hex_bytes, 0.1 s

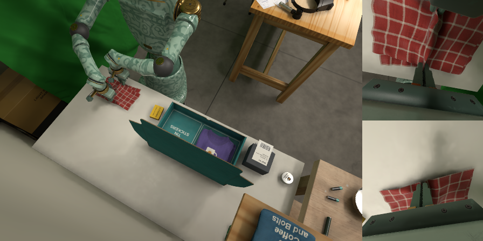R -387 1059 584, 2 100 5, -88 -1 48, 3. L -329 1057 694, -3 100 -4, -88 0 47, 3. Base. Camera 1864, 2 92 39, 100 -2 0

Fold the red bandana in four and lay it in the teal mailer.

7FB8067BD800800800F3B8017FE7BC800800800F39800800800
